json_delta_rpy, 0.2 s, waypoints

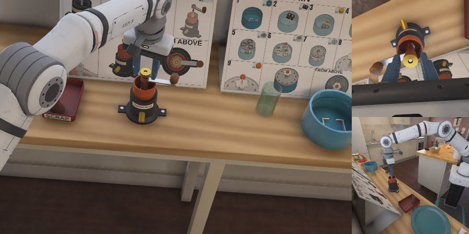R 509 -544 159, 0 1 -100, 58 81 1, 35. Camera -305 -253 1055, 57 -28 -78, -31 -94 11

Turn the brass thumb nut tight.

{"arm": {"position": {"x": 0.2, "y": -0.1, "z": -0.2}, "rotation": {"roll": -0.3, "pitch": -0.1, "yaw": 40.7}}}
